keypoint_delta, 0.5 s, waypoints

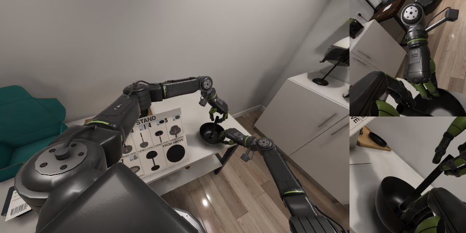R 274 623 397, -22 93 29, -57 -36 74, 0, tips 14 38 124, 24 50 124, 6 52 126, -10 43 56, -22 41 51. L 222 504 451, -1 100 0, -95 -1 30, 16, tips 15 -31 124, 23 -60 124, 6 -64 125, -11 -43 56, -22 -42 51. Base. Head 37 46. Camera 673, 0 73 69, 100 0 0

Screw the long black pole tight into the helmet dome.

R501500500503501496498498503t502511496i498493497m499494497r500500500l501499501 L501500500508500471495500521t500501500i500500500m500500500r501501501l501501501 B500500500
